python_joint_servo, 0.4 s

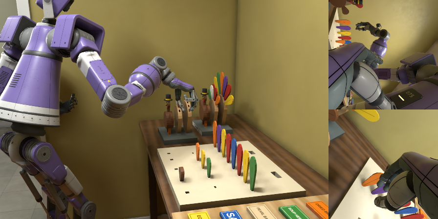R joints -3 46 29 125 14 -92 39, 327 -522 199, -12 -26 -96, 72 -69 10, 19, tips 15 30 125, 24 64 125, 7 64 126, -10 40 66. L joints -13 22 -18 106 134 -88 5, 104 34 236, -57 -44 70, -57 82 5, 96, tips 15 12 123, 21 -106 124, 4 -106 125, -13 -107 122. Torso joints 481. Base. Camera -870 -1258 583, 78 56 -27, 58 -82 -3
right.servo_j([-0.057, 0.808, 0.512, 2.190, 0.241, -1.607, 0.682])
right.gripper.move(0.019)
right.move_thumb(0.015, 0.030, 0.125)
right.move_index(0.024, 0.064, 0.125)
right.move_middle(0.007, 0.064, 0.126)
right.move_ring(-0.010, 0.040, 0.066)
left.servo_j([-0.231, 0.387, -0.322, 1.850, 2.335, -1.536, 0.083])
left.gripper.move(0.096)
left.move_thumb(0.015, 0.012, 0.123)
left.move_index(0.021, -0.106, 0.124)
left.move_middle(0.004, -0.106, 0.125)
left.move_ring(-0.013, -0.107, 0.122)
torso.move(0.481)
base.move(0.000, 0.000, 0.000)

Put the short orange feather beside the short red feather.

right.servo_j([-0.301, 0.773, 0.622, 2.103, 0.119, -1.426, 0.587])
right.move_index(0.024, 0.063, 0.125)
right.move_middle(0.006, 0.063, 0.126)
right.move_ring(-0.010, 0.040, 0.065)
